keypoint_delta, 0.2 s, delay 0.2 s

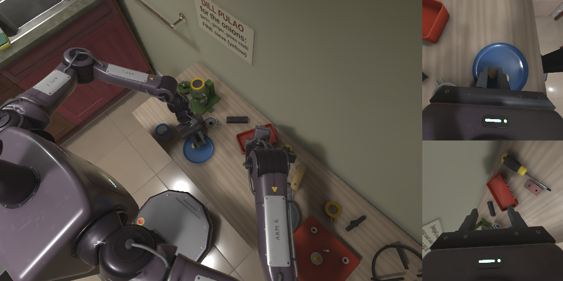R 83 752 313, 13 82 56, -20 58 -79, 68. L -151 930 381, 30 83 -47, -84 -1 -55, 20. Base. Camera 952, -10 92 39, 99 11 0

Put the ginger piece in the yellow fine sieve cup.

R500500500 L493458515523499509509499512 B500500500
